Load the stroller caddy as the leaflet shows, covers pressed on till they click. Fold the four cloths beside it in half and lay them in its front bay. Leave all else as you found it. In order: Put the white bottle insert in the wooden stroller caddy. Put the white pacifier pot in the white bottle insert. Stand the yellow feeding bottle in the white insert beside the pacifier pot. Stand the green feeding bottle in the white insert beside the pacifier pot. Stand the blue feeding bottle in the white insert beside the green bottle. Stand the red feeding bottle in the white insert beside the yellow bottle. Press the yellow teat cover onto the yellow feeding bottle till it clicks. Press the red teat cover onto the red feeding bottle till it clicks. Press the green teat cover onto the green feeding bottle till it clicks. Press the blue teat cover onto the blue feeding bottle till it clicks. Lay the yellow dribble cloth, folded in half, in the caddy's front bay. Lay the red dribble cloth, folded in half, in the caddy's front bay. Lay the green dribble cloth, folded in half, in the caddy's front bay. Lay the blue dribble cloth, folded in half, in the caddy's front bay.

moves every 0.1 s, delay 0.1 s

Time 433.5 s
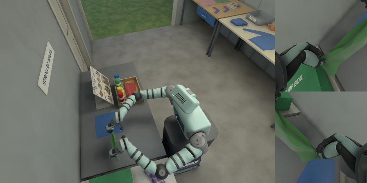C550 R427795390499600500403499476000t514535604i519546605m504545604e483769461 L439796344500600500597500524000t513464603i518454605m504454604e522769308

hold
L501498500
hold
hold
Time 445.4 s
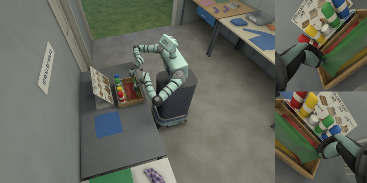C550 R466805558500600501403500476000t513535604i519546605m504545604e482771639 L478807510500600500597500524000t513464603i518454605m504454604e526771447

R490514498 L489513498499500500500
R489512498 L490511498
R489511498 L490511498500500500500
R489511498 L489510498
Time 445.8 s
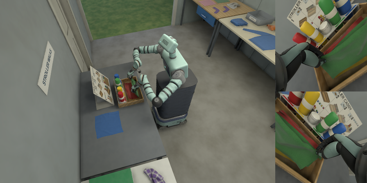C550 R460811557501600500403501476000t513535604i519546605m504545604e483776638 L472813509501600500597500524000t513464603i518454605m504454604e526776448

R489511498 L489510498
R489510498 L489509498
R489510498 L490509498
R490510498 L490509498
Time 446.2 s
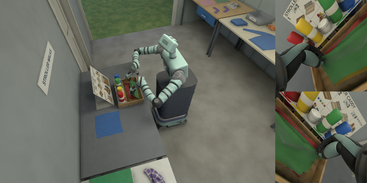C550 R455816555501600500403501476000t513535604i519546605m504545604e483780637 L467817508501600500597499524000t513464603i518454605m504454604e526779449

R490510498 L490509498
R490509498 L490508498
R490509498 L490507498
R489509499 L490508498
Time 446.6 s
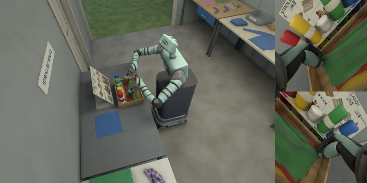C550 R450821554501600500403501476000t513535604i519546605m504545604e484782635 L462822506501600500597500524000t513464603i518454605m504454604e526782450

R491509499 L491508499
R495505499 L494504500
hold
hold
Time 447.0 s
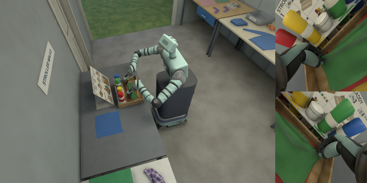C550 R447824553501600500403501476000t513535603i519546605m504545604e484784634 L459824506501600500597500524000t513464603i518454605m504454604e526783451

hold
R500499502500500501500 L501498501500500501500
R500499502500500502500t501510495i498494497m499499499 L500498501500500502500t501492496i499507497m500500499
R500499501499500502500t500498500i499503500m499506501 L500499501499500502500t500504500i499498500m499495501
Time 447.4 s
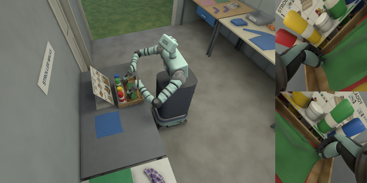C550 R447824553499600500403499476000t513535603i518546605m504545604e484784634 L459824506499600500597501524000t513464603i518454605m504453604e526784451

R500500501499500502500t499489501i499509501m499510501 L500499501499500502500t500512502i500491501m499491502
R500500501500500502500t500487501i500510501m500510501 Lt500514502i500490501m500491502
R500499501500500502500 L500498501500500502500
R499499501499500502500t500495500 L500498501499500502500t500505501i500497500m500498500
